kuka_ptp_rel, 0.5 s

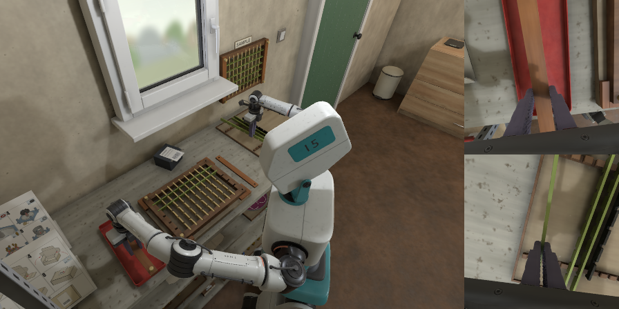R joints 75 95 -71 81 -89 93 9, 331 -645 88, 1 -1 -100, -39 -92 0, 5. L joints 108 16 -124 48 -58 82 -6, 620 208 111, 0 0 -100, -50 -87 0, 29. Torso joints 314. Base. Camera 136 623 1147, 17 -70 -69, -96 -26 2

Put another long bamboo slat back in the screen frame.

R: PTP_REL {A1 5.24, A2 -1.88, A3 -3.51, A4 20.31, A5 0.90, A6 1.33, A7 1.62}
R: GRIP(0.3)
L: PTP_REL {A1 0.14, A2 -0.01, A3 -0.13, A4 0.07, A5 0.13, A6 0.00, A7 0.01}
L: GRIP(0.4)
